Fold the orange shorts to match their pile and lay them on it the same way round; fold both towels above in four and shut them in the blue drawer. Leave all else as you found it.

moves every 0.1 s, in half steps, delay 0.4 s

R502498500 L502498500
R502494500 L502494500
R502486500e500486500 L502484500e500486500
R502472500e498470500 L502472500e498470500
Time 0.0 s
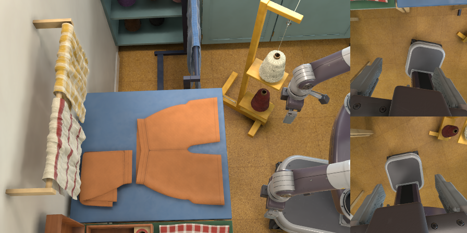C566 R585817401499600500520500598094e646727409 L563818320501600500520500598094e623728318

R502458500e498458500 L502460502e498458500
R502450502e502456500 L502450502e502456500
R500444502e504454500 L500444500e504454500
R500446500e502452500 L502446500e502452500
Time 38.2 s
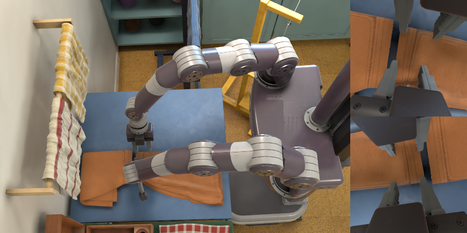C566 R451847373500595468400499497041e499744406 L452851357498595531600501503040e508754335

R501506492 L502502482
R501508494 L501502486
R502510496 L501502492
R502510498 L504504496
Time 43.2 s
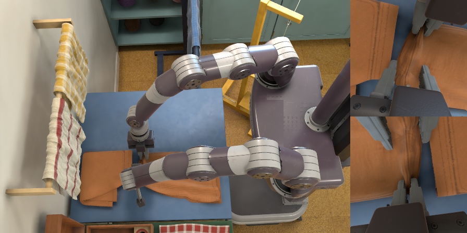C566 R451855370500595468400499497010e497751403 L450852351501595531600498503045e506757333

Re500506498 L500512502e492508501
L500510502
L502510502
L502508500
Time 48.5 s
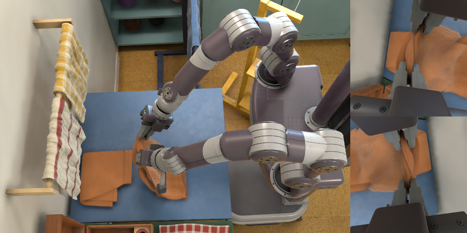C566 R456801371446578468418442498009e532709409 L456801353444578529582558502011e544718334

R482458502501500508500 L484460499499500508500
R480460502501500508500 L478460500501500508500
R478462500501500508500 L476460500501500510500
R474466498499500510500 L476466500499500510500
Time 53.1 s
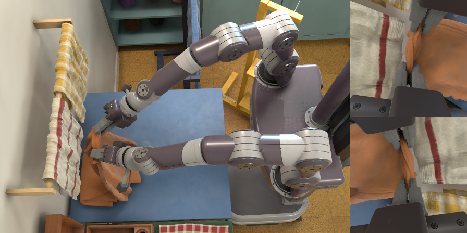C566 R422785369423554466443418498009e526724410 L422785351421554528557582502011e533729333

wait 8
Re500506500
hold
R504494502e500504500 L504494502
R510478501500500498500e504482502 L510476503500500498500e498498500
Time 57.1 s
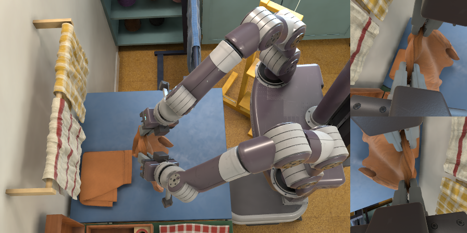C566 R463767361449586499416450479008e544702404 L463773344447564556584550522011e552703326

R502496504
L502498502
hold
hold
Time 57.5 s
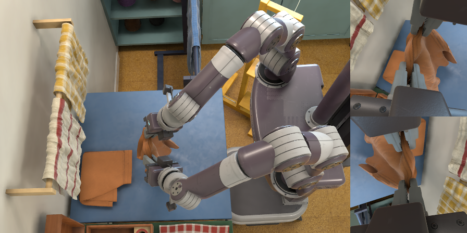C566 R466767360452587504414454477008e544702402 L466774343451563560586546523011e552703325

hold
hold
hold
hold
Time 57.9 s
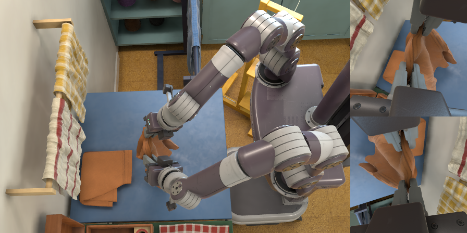C566 R466767360452587504414454477008e544702402 L466774343451563560586546523011e552703325

hold
hold
hold
hold
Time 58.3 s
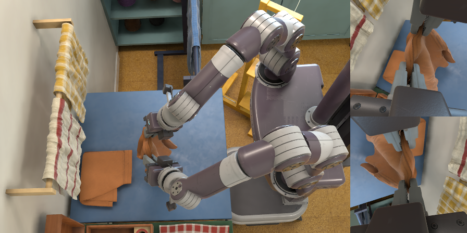C566 R466767360452587504414454477008e544702402 L466774343451563560586546523011e552703325

hold
hold
hold
hold
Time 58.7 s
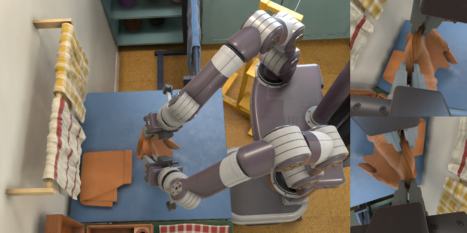C566 R466767360452587504414454477008e544702402 L466774343451563560586546523011e552703325

hold
hold
hold
hold
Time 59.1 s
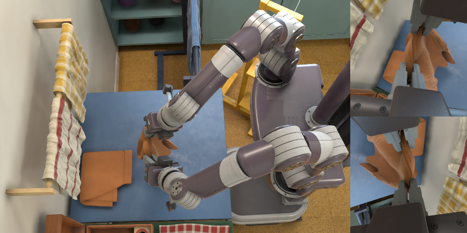C566 R466767360452587504414454477008e544702402 L466774343451563560586546523011e552703325

hold
hold
hold
hold
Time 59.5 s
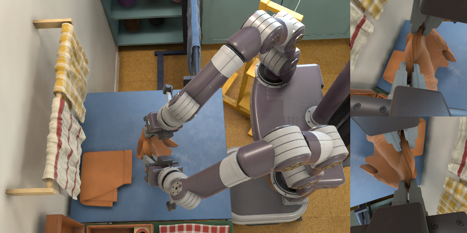C566 R466767360452587504414454477008e544702402 L466774343451563560586546523011e552703325

hold
hold
hold
R497502508492500505500 L497496506492498505500
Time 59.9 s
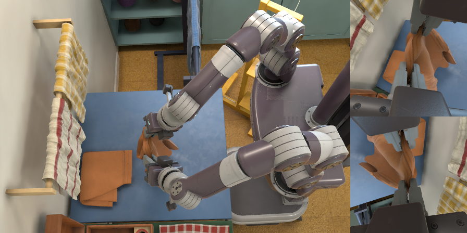C566 R466767360452587504414454477008e544702402 L466774343451563560586546523011e552703325

R491506515485498509500 L493496513485498511500e511488513
R492506519481496512500 L491496517481498514500e513488515
R492506519481496514500 L489494517479496512500e513490515
R490506519481498514500 L489494517481496512500e515494515
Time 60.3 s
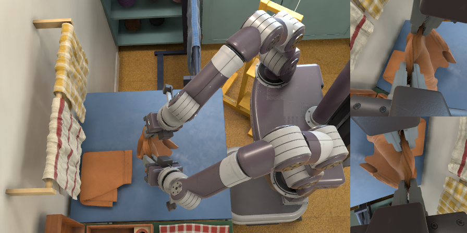C566 R466767360452587504414454477008e544702402 L466774343451563560586546523011e552703325

R489506517481498512500 L489494515481498514500e511492513
R491506517481498512500 L491494513481498514500e509492511
R491504517481498514500 L491494513481496512500e511492511
R491504517481498514500 L491494515481496512500e509494511
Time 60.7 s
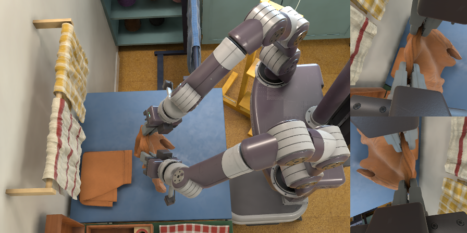C566 R463769363445583492419444482008e547700408 L463774346444566551581555518011e554701328

R491504517481498512500 L491492515481498514500e507498511
R489504517481496512500 L489492515481498514500e509500511
R491504517483496512500 L491494513483498512500e509504509
R495502510489498509500 L497496508489498507500
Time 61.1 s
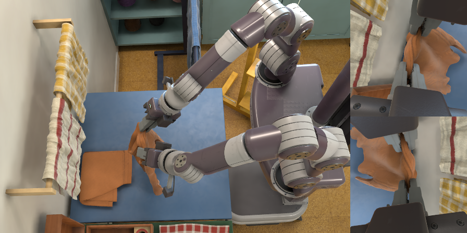C566 R460771366438575480425435489008e550700413 L461773349437566540576565511011e556700331

L500496504496498504497
L502498500500500502497
L502498500500500500497
hold
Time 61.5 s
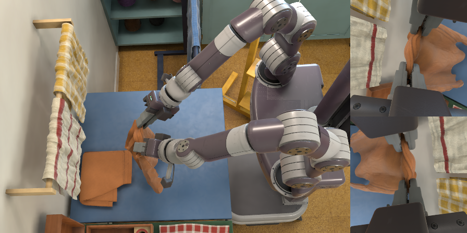C566 R458772370432566468431428496008e550700416 L458772352431565530569572503011e558700333

L502498500500500500497
hold
hold
hold
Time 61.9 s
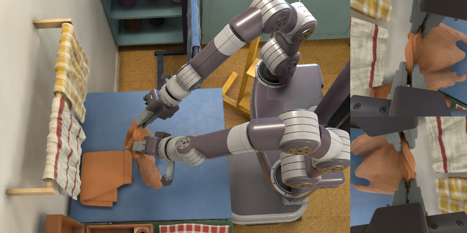C566 R458772370431565467432427498008e550700416 L458772352429565529568573502011e558700333

R502498502 L502498502
R498498502 L498498502 B498501500
R492498503 L492498503 B495501500
R488496503 L488496503 B492502500
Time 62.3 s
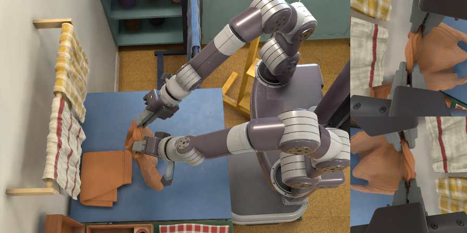C566 R457772370431565467432427498008e550700416 L458772352429565529568573502011e558700333

R490496503 L490496503 B492502499
R494498503 L494498501 B494502499
R496498502 L496498500
hold
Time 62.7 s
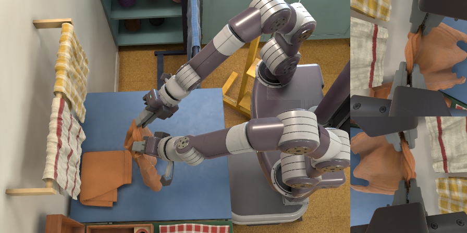C566 R457772370431565467432427498008e550699416 L457773352430565529568573502011e558700333

hold
hold
hold
R504496500
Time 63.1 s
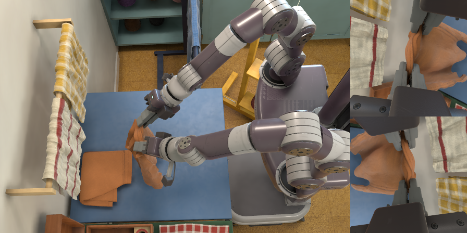C566 R458772370431565467432426498008e550698414 L458772352429565529568573502011e558700333

hold
hold
hold
hold
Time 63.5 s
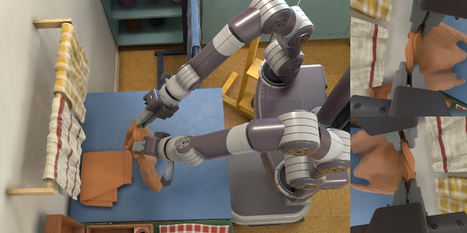C566 R457772370431565467432427498008e550698414 L458772352430565529568573502011e558700333

hold
hold
hold
hold
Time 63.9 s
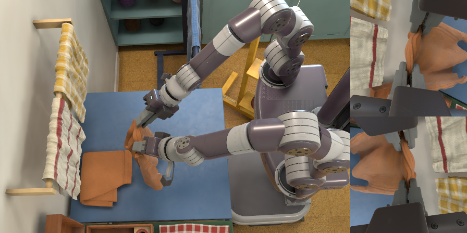C566 R457772370431565467432427498008e550697414 L458772352430565529568573502011e558700333

hold
hold
hold
hold
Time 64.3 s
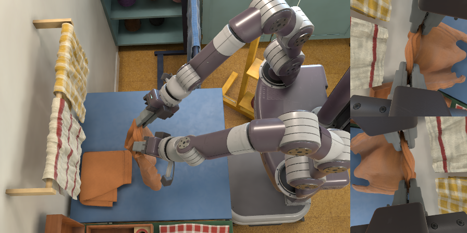C566 R457772370431565467432427498008e550697414 L458772352430565529568573502011e558700333

hold
hold
hold
hold
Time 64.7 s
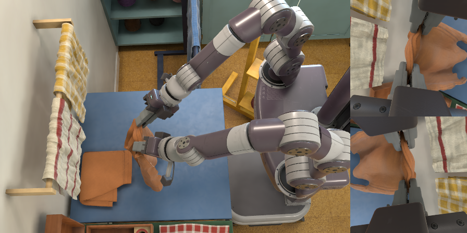C566 R457772370431565467432427498008e550697414 L458772352430565529568573502011e558700333

hold
hold
hold
hold
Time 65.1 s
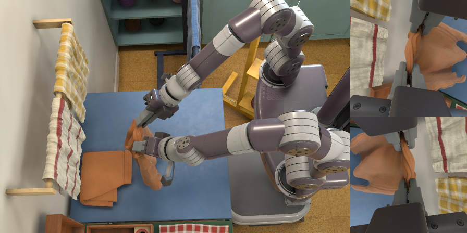C566 R457772370431565467432427498008e550697414 L458772352430565529568573502011e558700333

hold
hold
hold
hold
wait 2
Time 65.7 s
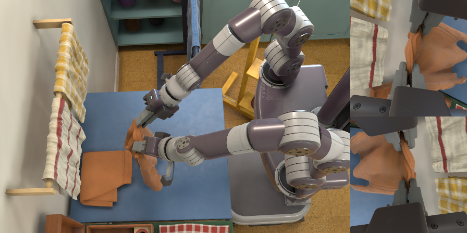C566 R457772370431565467432427498008e550697414 L458772352430565529568573502011e558700333

hold
R499488488506500497500 L499492488506500497500
R496478474511500493500e497512488 L496488476511500493500
R493476468513502493500 L495486468515500493500
R495478468513502493500 L495488468515500493500
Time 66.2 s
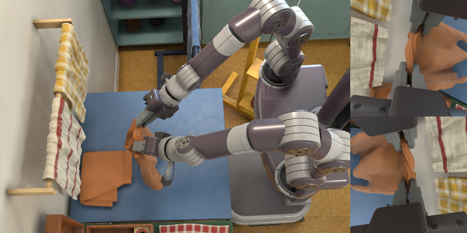C566 R457772370431565467432427498008e550697414 L458772352430565529568573502011e558700333

R495478470513500493500 L495490470513500493500
R495482472513500493500 L496492474513500493500
R496488474513500493500 L496494476513502493500
R496492474513500493500 L498496476513502493500
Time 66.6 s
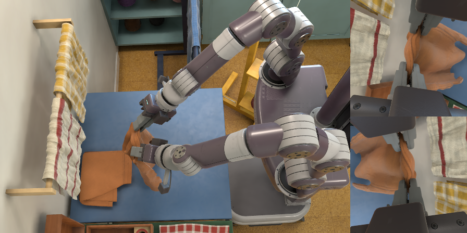C566 R456768365434570473429430493008e549699412 L457770347432565534571570508011e557700331

R497496472512500495500 L498496474514500495500
R498498474510502497500 L498498474512500497500
R500498474510502497500 L500500476510500497500
R500498476510500497500 L500500478508502497500
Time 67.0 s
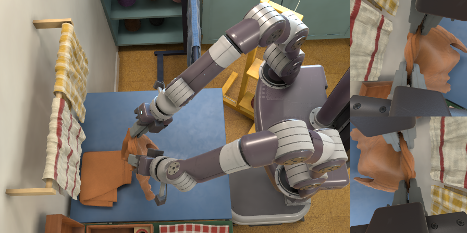C566 R455765359438576481425436486008e546701407 L455769341437565542575564514011e553701328

R500498476510500497500 L500504478510502497500
R498500476510502497500 L500504478510500497500
R500500476508502497500 L500508478510500497500
R502500476508500497500 L502508478508500497500
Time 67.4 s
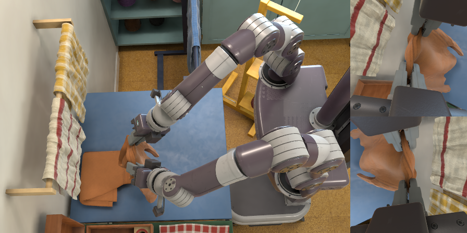C566 R454765352440579488423439481008e542704401 L454769335439563547577561519011e550702324

R502498478510500497500 L502510480510502497500
R502498482508500497500 L502508482510502497500
R503498488504500500500 L503506490
R504498498502500500500
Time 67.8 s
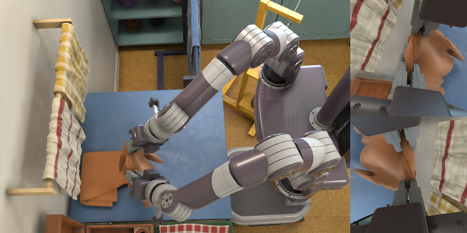C566 R453766347442582494421443478008e539707395 L454771330441561552579557522011e547704320

hold
hold
hold
hold
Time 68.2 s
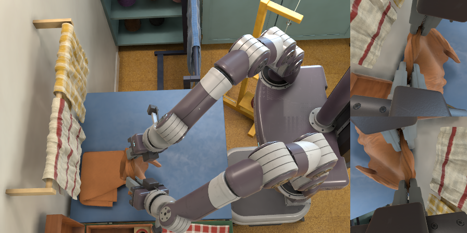C566 R453766343444583498420445475008e537711391 L454773326442559556580555525011e544706317

hold
hold
hold
hold
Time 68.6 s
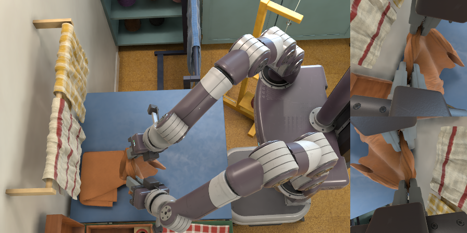C566 R454766343444583498420445475008e537711391 L454773327442559556580555525011e544706317

hold
R502498504 L500498504
hold
hold
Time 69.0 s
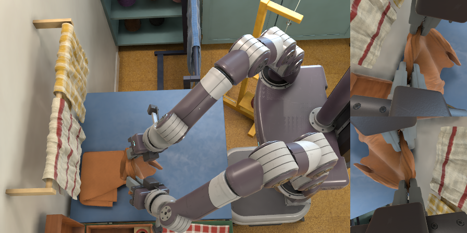C566 R454766343444583498420445475008e537711391 L454773327442559556580555525011e544706317

hold
hold
hold
hold
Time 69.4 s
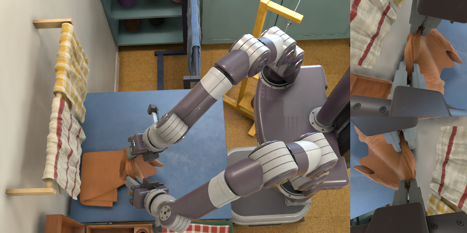C566 R453766343444583498420445475008e537711391 L454773327442559556580555525011e544706317

L502498504
hold
hold
hold
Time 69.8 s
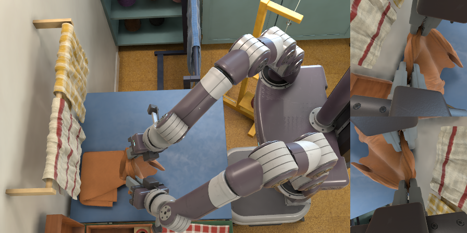C566 R454766343444583498420445475008e537711391 L454773327442559556580555525011e544706317

hold
hold
hold
hold
